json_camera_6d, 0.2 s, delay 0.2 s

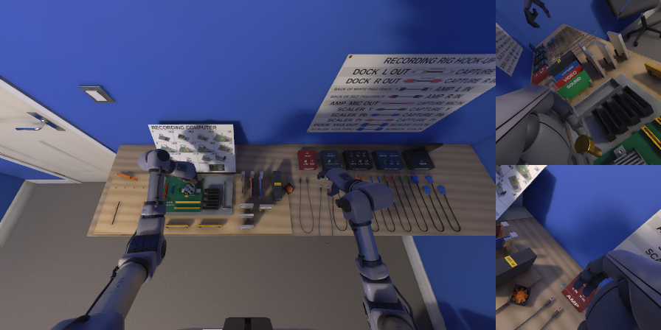R 331 86 707, 0 41 91, -26 -88 40, 62, tips 15 8 124, 24 85 125, 5 85 125, -11 40 66, -27 38 59. L -276 76 822, 0 40 91, -100 0 0, 9, tips 15 -29 124, 22 -61 125, 5 -45 63, -12 -43 55, -28 -40 50. Base. Head 0 66. Camera 926, 0 -41 -91
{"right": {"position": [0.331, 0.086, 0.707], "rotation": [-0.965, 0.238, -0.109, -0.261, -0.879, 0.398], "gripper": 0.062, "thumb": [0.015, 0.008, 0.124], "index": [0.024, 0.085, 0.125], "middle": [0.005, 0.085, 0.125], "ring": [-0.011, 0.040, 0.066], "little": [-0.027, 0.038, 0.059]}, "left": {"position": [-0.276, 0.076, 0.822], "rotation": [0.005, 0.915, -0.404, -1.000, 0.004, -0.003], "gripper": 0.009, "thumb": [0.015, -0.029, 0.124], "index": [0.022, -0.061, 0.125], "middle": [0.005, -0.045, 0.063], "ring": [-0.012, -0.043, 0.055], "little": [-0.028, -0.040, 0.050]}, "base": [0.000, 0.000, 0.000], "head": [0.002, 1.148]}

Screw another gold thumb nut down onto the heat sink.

{"right": {"position": [0.331, 0.086, 0.707], "rotation": [-0.965, 0.238, -0.109, -0.261, -0.879, 0.398], "gripper": 0.062, "thumb": [0.015, 0.008, 0.124], "index": [0.024, 0.085, 0.125], "middle": [0.005, 0.085, 0.125], "ring": [-0.011, 0.040, 0.066], "little": [-0.027, 0.038, 0.059]}, "left": {"position": [-0.318, 0.091, 0.829], "rotation": [0.005, 0.916, -0.400, -1.000, 0.004, -0.003], "gripper": 0.000, "thumb": [0.020, -0.055, 0.115], "index": [0.020, -0.036, 0.114], "middle": [0.005, -0.045, 0.063], "ring": [-0.012, -0.043, 0.055], "little": [-0.028, -0.040, 0.050]}, "base": [0.000, 0.000, 0.000], "head": [0.002, 1.148]}
